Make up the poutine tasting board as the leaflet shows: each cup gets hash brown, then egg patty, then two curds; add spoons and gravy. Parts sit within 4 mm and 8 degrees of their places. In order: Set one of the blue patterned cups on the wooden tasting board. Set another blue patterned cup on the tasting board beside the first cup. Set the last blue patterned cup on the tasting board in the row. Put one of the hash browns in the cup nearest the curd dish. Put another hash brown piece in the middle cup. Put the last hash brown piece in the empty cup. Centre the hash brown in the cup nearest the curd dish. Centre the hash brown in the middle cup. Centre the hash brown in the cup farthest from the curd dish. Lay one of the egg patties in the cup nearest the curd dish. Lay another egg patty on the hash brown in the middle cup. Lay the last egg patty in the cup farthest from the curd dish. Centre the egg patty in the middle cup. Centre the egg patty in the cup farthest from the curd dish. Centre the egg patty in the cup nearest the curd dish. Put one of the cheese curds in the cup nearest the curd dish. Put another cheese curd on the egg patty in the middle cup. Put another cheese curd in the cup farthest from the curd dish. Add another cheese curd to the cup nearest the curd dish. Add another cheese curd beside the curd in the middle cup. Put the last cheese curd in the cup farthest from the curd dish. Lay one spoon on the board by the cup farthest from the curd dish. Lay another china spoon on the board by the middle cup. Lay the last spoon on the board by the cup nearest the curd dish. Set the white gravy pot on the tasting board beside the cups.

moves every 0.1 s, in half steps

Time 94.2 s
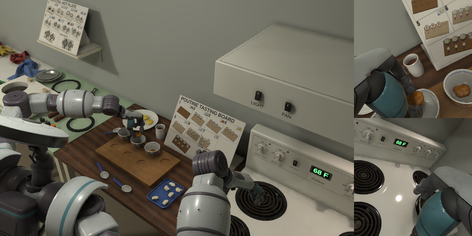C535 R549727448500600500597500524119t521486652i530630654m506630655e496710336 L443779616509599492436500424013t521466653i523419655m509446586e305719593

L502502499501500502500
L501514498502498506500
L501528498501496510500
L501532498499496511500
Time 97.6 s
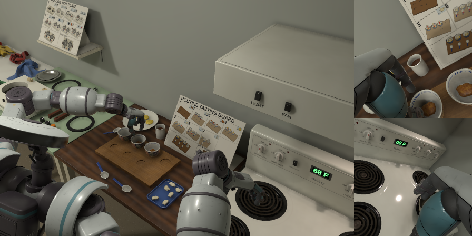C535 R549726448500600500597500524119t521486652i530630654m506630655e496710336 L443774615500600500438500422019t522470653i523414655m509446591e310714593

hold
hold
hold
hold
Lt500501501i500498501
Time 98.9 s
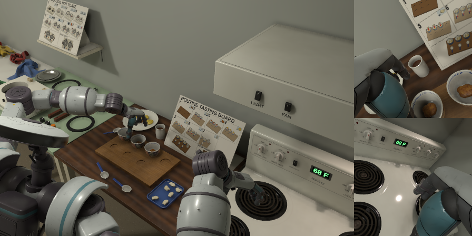C535 R549727448500600500597500524119t521486652i530630654m506630655e496710336 L443773615500600500438500422082t522512652i522373653m509446593e310713593

Li500497499
L500502506t500497501i500508502
L499506519500504500500t500493501i500512502
L497512538500510500500t500489501i500514501
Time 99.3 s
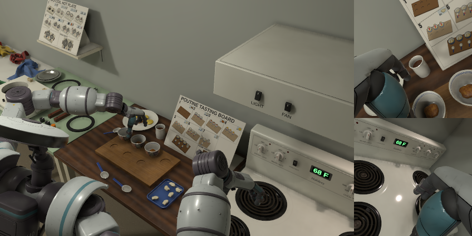C535 R549727448500600500597500524119t521486652i530630654m506630655e496710336 L443774618500600500436500423074t522508653i522381655m509446593e310713593

L494520564500516500500t500489500i500512500
L494526587500520500500t500489500i500511500e492520500
L493532604500524500500t500489500i500511497e498520501
L493534612500528500500t500489500i500511491e509526502
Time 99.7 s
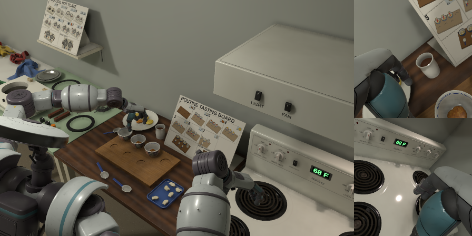C535 R549726448500600500597500524119t521486652i530630654m506630655e496711336 L441780637499600500424499435053t522495653i522397653m509446593e310717594

L492534615502528499500t500490497i501510486e518532503
L492536615501528498500t501490491i503509484e528536504
L492536615501528498500t502489484i502503492
L493532612502526499500t502490483i501504494
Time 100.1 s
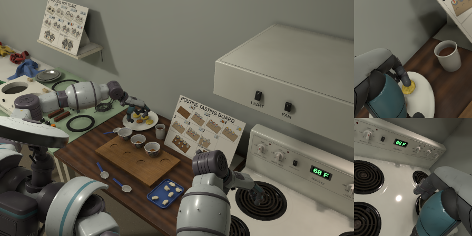C535 R549726448500600500597500524119t521486652i530630654m506630655e496711336 L439787662499600500412499452033t524480642i524407637m509446593e317725595

L494534600502524499500t501495490
L495528583502520499500t500496494
L495520560502514499500t500498500i500502499m500500499
L498512536502508499500t500501501i500501500m500499500
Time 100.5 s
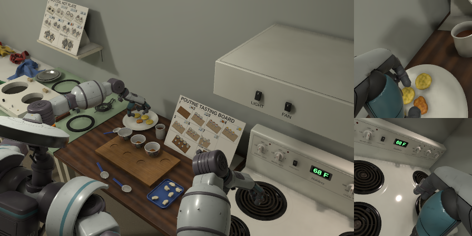C535 R549727448500600500597500524119t521486652i530630654m506630655e496711336 L438792678500600500407500464027t524475634i525410635m509446592e330733595

L498506515t500499499
Lt500499500i500501500m500500499
Lt500501499i500499500m499500500
Lt500499499
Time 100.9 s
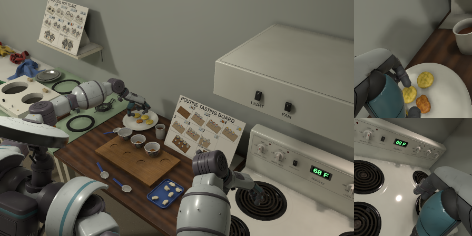C535 R549726448500600500597500524119t521486652i530630654m506630655e496711336 L438793679500600500406500465027t524475634i525410635m509446592e332734594

L500506500i500499500m500500501
L501524502500496500500e502502499
L501540502500494500500
L501544502500494500500
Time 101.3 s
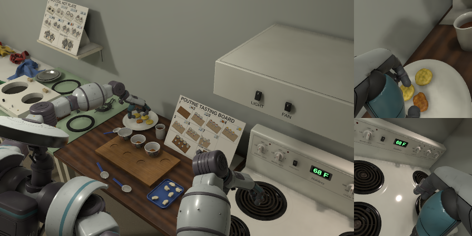C535 R549727448500600500597500524119t521486652i530630654m506630655e496710336 L438798679500600500407500462026t524474633i525409635m509446593e332735594

L500540500
L500522500
hold
hold
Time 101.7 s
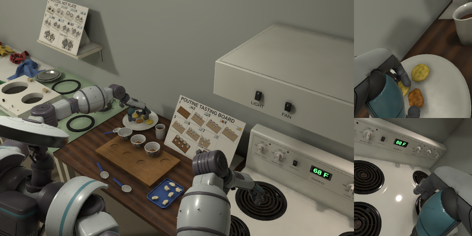C535 R549726448500600500597500524119t521486652i530630654m506630655e496710336 L438802679500600500408500461026t524474633i525409635m509446593e333738594

hold
hold
L500504500
L500508500
L500510500
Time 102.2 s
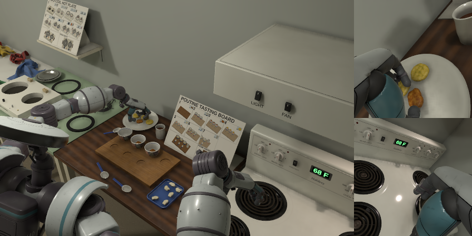C535 R549727448500600500597500524119t521486652i530630654m506630655e496710336 L438803679500600500408500461026t524474633i525409635m509446593e333738594

L500508500
L500508500
L500508500
L500506500
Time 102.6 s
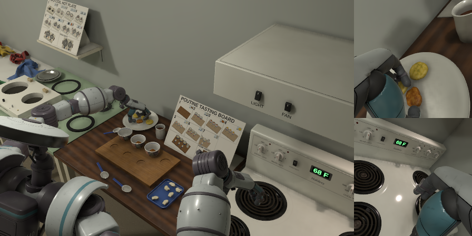C535 R549727448500600500597500524119t521486652i530630654m506630655e496710336 L438805679500600500408500461026t524474633i525409635m509446593e333739594

hold
hold
hold
Lt500496500i500504500
Lt500495500i500505500
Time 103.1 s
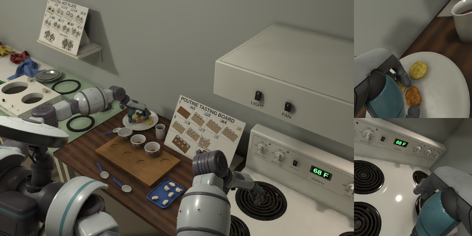C535 R549727448500600500597500524119t521486652i530630654m506630655e496710336 L438805679500600500408500461025t524474633i525410635m509446593e333739594

hold
Lt500497500i500505500
Li500505500
hold
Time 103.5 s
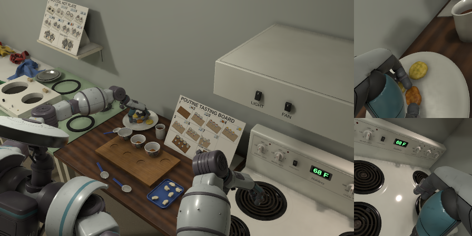C535 R549727448500600500597500524119t521486652i530630654m506630655e496710336 L438805679500600500408500461017t524469633i525416635m509446593e333739594

Lt500502500i500501500
Lt500499499i500501499m500500498
Lm500501496
Lt500497499i500503499
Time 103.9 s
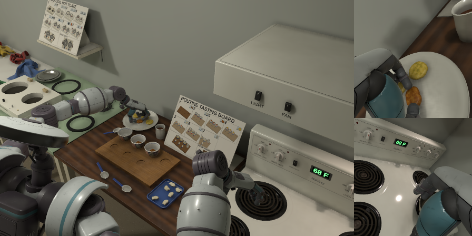C535 R549727448500600500597500524119t521486652i530630654m506630655e496710336 L438805679500600500408500461017t524469633i526417635m509446590e333739594

Lm500500496
Lm500500496
Lm500500496
L500498500m500500496
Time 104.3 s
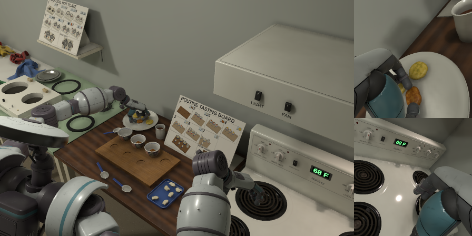C535 R549727448500600500597500524119t521486652i530630654m506630655e496710336 L438805679500600500408500461016t524468633i526417635m509446586e333739594

L500494500m500499497
L500490500
L500488500
L500484500
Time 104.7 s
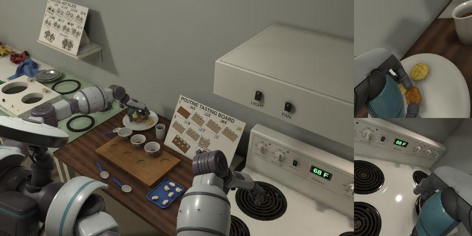C535 R549727448500600500597500524119t521486652i530630654m506630655e496710336 L438803679500600500408500461017t524468633i526417635m509445583e333738594

L500470500
L500452500
L503434495500498500500e489460505
L508426485e487454504
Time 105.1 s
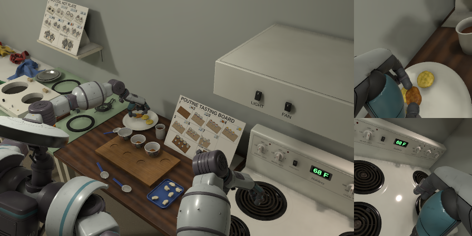C535 R549727448500600500597500524119t521486652i530630654m506630655e496710336 L439792678500600500408500460017t524468633i526417635m509445583e331733594

L521436458500494500500e476458503
L537454427500490500500e470462503
L547478403500488500500e470466503
L554488391498486501500e479470500
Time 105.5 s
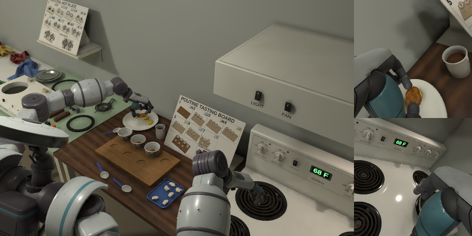C535 R549727448500600500597500524119t521486652i530630654m506630655e496711336 L447784662500600501411500454017t524468633i526417635m509445583e325725595

L554496386498486501500e489474499
L556494386499486498500e502474499
L556500384498486501500e512476499
L556496384498486501500e523480500
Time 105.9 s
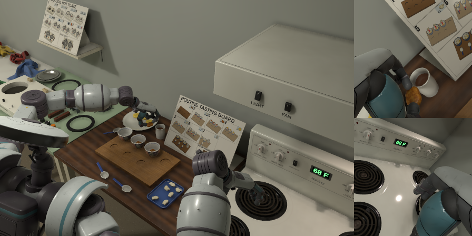C535 R549726448500600500597500524119t521486652i530630654m506630655e496710336 L459783637500600501417500444017t524468633i526417635m509445583e326719595

L556498384498486501500e531484499
L556496386498486501500e541484498
L556496386500486500500e553486497
L556500384500484500500e559488495
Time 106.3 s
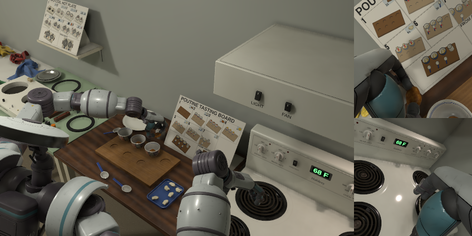C535 R549726448500600500597500524119t521486652i530630654m506630655e496711336 L469783616500600500423500436017t524468633i526417635m509445583e334716595

L556496384500484500500e567488493
L554496384498486501500e570488490
L555500388498486501500e580496487
L552504393500486500500e581496485
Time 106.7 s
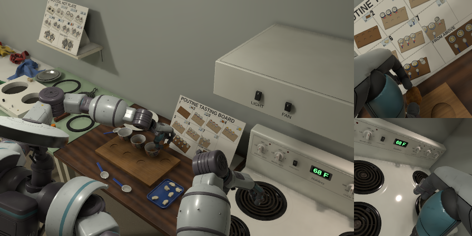C535 R549727448500600500597500524119t521486652i530630654m506630655e496710336 L482782588500600500432500427017t524468633i526417635m509445583e349714593

L541528411501490502500e570508484
L530546437501492502500e554522486
L517556466e535532492
L504554486e516530497
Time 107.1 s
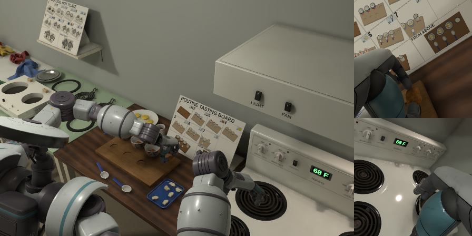C535 R549727448500600500597500524119t521486652i530630654m506630655e496710336 L488792577499600500436500423017t524468633i526417635m509445583e361718590

L501526498
hold
hold
hold
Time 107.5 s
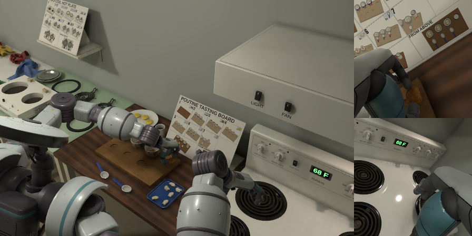C535 R549726448500600500597500524119t521486652i530630654m506630655e496711336 L488794576499600500435500424017t524468633i526417635m509445583e362720590

L501512496499500498500
L502524491
L502526491
L503520495
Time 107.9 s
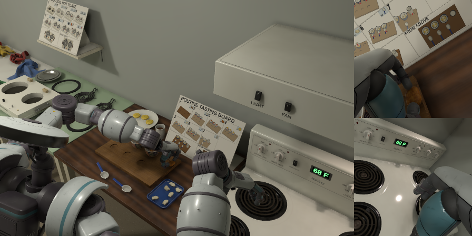C535 R549727448500600500597500524119t521486652i530630654m506630655e496711336 L488798575500600500435500424017t524468633i526417635m509445583e362723590

L501518498
L499516498
L499510498
hold
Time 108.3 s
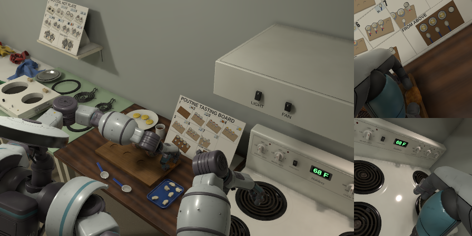C535 R549727448500600500597500524119t521486652i530630654m506630655e496711336 L488801575500600500436500424017t524468633i526417635m509445583e363725590

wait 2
Lt500499500i500502500
Lt500501500i500501500
Li500499500
hold
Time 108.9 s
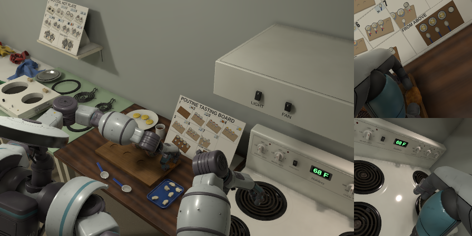C535 R549727448500600500597500524119t521486652i530630654m506630655e496711336 L488801575500600500436500424017t524469633i526417635m509445583e363725590

Lt500501500i500498500
Lt500502500i500497500m500500501
Lt500506500i499494500m500500503
Lt500505500m500501506
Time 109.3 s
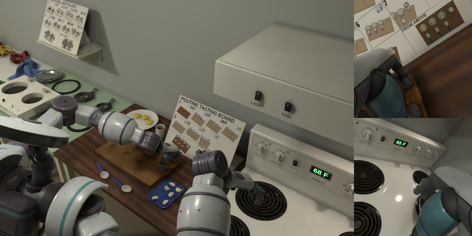C535 R549727448500600500597500524119t521486652i530630654m506630655e496711336 L488801575500600500436500424023t524473633i525412635m509445585e363725590

Lt500503500m500500507
Lm500500506
hold
Lm500500502
L500498500
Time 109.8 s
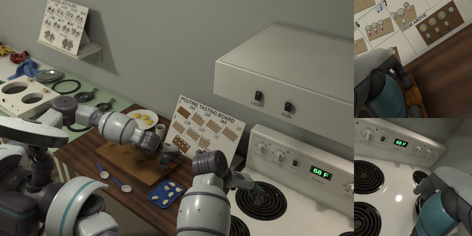C535 R549727448500600500597500524119t521486652i530630654m506630655e496711336 L488801575500600500436500424026t524474633i525410635m509446592e363725590

L500496500
L500486500e498486501
L498470501e496476501
L500448500e494466502
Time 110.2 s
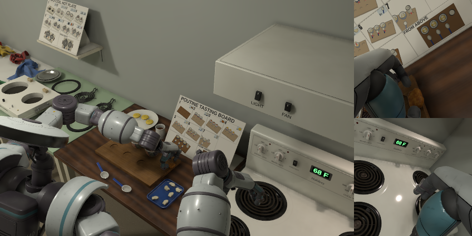C535 R549726448500600500597500524119t521486652i530630654m506630655e496710336 L488798575500600500435500424026t524474633i525410635m509446592e362722590

L500426500e494458502
L501414502e494452500
L501412502e493450498
L500428500e497456497
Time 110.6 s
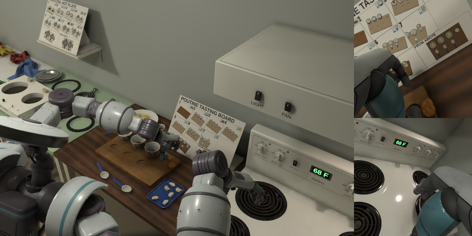C535 R549726448500600500597500524119t521486652i530630654m506630655e496710336 L488781575501600500435501424026t524474633i525410635m509446592e361713590

L500450500
L500474500
L502486501
hold
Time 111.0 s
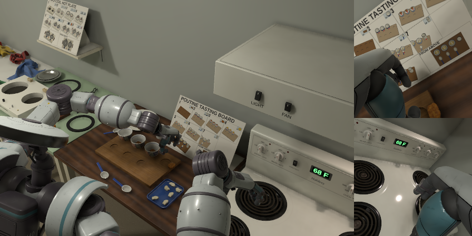C535 R549727448500600500597500524119t521486652i530630654m506630655e496710336 L488773575500600500435500424026t524474633i525410635m509446592e361709589

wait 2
Lt501501501i500498502
Lt501506509i498490511
Lt501520519i497476518
Lt501531518i497469515
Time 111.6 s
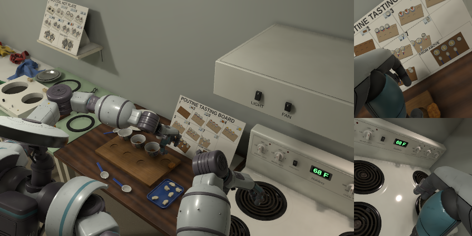C535 R549727448500600500597500524119t521486652i530630654m506630655e496710336 L488774575500600500435500424039t525481643i522398647m509446592e361709589

Lt498532509i499475506
Lt497521501
Lt497509499i501494499
Lt498503499
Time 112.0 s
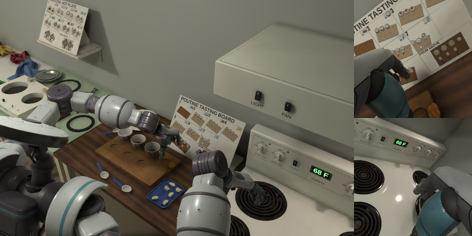C535 R549727448500600500597500524119t521486652i530630654m506630655e496710336 L488774575500600500435500424082t523512652i521374653m509446592e361709589

Lt499501500
hold
L500500500500504500500t499494501i499509502
L500504500499514498500t500490502i500511502
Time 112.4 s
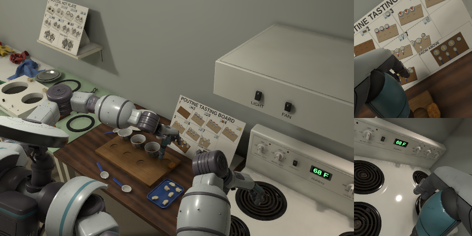C535 R549727448500600500597500524119t521486652i530630654m506630655e496710336 L488774575500600500435500424083t521513652i522372653m509446592e360709590

L500508500498528499500t500487501i500512501
L499514502497546497500t500488500i500509500
L499518504497560497500t500489500i500509500e452524514
L499522504495568497500t500490500i500510500e460526512
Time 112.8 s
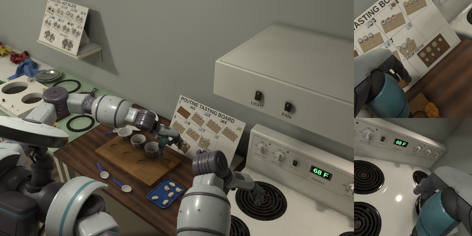C535 R549727448500600500597500524119t521486652i530630654m506630655e496710336 L488776575501600499414500448060t521497653i522387655m509446592e354713592

L501520504495568497500t500490500i500511500e467514508
L501520502493566498500t500489500i500511500e481524506
L503516503493564498500t500490500i500511500e490540503
L503522503493564498500t500490500i500511500e504560501
